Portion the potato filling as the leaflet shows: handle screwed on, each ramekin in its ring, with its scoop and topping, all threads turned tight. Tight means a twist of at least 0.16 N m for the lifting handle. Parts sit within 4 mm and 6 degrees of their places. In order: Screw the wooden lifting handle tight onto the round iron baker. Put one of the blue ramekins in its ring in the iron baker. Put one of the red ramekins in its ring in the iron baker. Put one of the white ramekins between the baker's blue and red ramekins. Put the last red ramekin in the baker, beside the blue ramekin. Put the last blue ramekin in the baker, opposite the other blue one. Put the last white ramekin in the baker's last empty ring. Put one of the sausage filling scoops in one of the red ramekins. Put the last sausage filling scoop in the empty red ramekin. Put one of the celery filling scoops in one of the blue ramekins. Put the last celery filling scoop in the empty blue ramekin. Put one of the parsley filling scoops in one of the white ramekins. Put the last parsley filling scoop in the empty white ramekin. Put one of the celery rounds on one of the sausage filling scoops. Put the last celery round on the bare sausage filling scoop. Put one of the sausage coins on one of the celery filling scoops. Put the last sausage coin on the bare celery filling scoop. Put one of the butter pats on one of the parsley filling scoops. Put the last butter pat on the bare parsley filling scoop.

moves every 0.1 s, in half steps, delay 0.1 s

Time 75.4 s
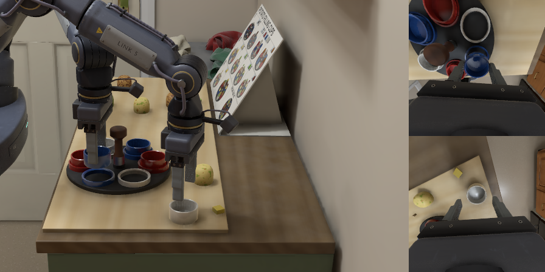C523 R495650536500600500473500404072e427555550 L448649570500600500488500401057e414556632

R495546504 L497538500
R496548502 L499540502
R498534503 L500530503
R498522503 L498520503
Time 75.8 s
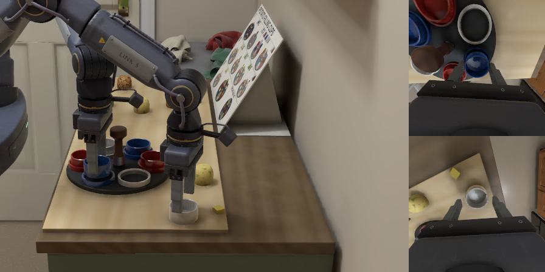C523 R495658536500600500473500404072e429558550 L448656570500600500488500401057e415559631

R498512503 L498510503
R499504502
L499500502
L499500502
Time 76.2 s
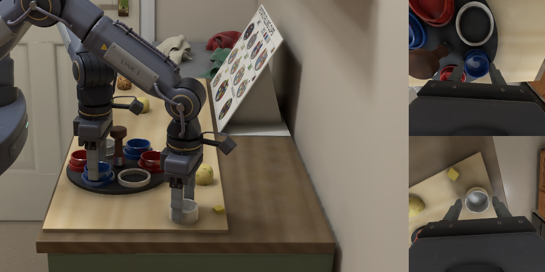C523 R495661536500600500473500404072e431559549 L448659570500600500488500401057e416560630

hold
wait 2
R497498500500500500480 L496498502500500500510
hold
hold
